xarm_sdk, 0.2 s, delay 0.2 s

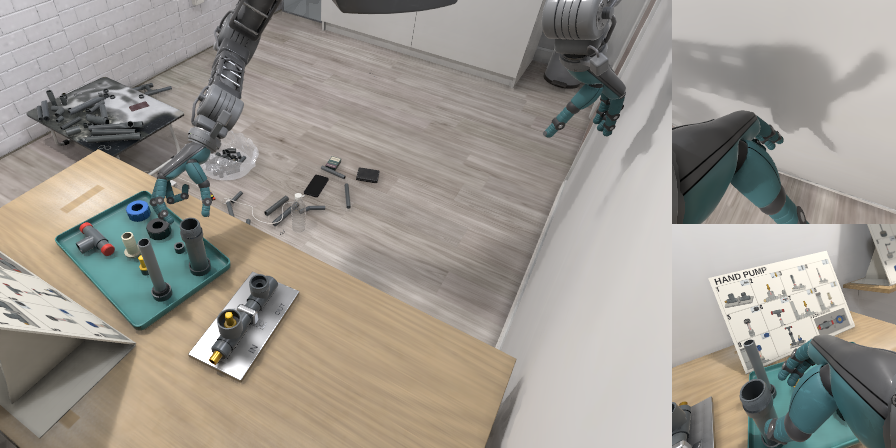R 382 -559 124, 70 1 -72, 2 -100 1, 52, tips 15 13 124, 23 80 125, 6 80 125, -10 40 66. L 556 128 317, -3 -6 -100, -8 -100 6, 96, tips 15 12 123, 21 -106 124, 4 -106 125, -13 -107 122. Base. Camera 1078 -514 766, -66 25 -71, 31 95 5
right.set_servo_cartesian([381.9, -559.4, 123.6, 179.5, -44.3, 1.6])
right.set_gripper_position(457)
right.move_thumb(15.0, 13.3, 124.2)
right.move_index(23.5, 79.7, 125.5)
right.move_middle(6.4, 80.3, 125.1)
right.move_ring(-9.8, 40.3, 66.5)
left.set_servo_cartesian([556.2, 128.3, 316.5, 176.6, 1.2, -4.6])
left.set_gripper_position(850)
left.move_thumb(15.0, 12.0, 123.1)
left.move_index(21.1, -105.7, 124.2)
left.move_middle(4.0, -106.2, 125.3)
left.move_ring(-12.5, -106.9, 121.5)
base.move(0.0, 0.0, 0.0)

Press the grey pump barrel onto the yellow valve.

right.set_servo_cartesian([414.6, -558.2, 90.5, 179.5, -44.2, 1.5])
right.set_gripper_position(342)
right.move_thumb(14.9, 22.4, 124.2)
right.move_index(23.5, 71.4, 125.5)
right.move_middle(6.4, 71.3, 125.1)
right.move_ring(-9.8, 40.3, 66.6)
left.set_servo_cartesian([556.4, 128.3, 316.6, 176.6, 1.2, -4.6])
base.move(0.0, 0.1, 0.0)
